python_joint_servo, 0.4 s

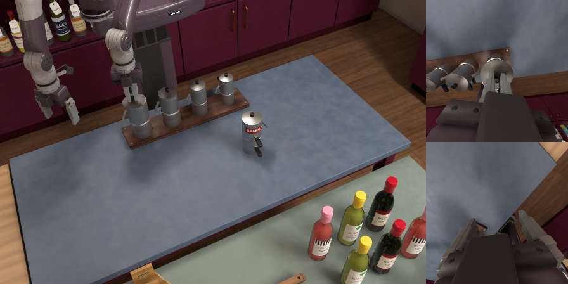R joints 40 50 -6 117 0 19 5, 353 -432 1032, 0 0 -100, -71 -71 0, 94. L joints -50 45 31 58 0 46 30, 377 -192 1037, 0 0 -100, -34 -94 0, 13. Torso joints 883. Base. Camera 1518 -376 1972, -64 26 -73, 43 90 -5
right.servo_j([0.691, 0.873, -0.113, 2.045, 0.006, 0.332, 0.089])
right.gripper.move(0.094)
left.servo_j([-0.877, 0.786, 0.540, 1.012, -0.003, 0.797, 0.530])
left.gripper.move(0.013)
torso.move(0.883)
base.move(0.000, 0.000, 0.000)

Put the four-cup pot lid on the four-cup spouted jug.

right.servo_j([0.690, 0.872, -0.113, 2.046, 0.006, 0.331, 0.090])
left.servo_j([-0.886, 0.758, 0.564, 1.045, -0.003, 0.769, 0.539])
left.gripper.move(0.000)
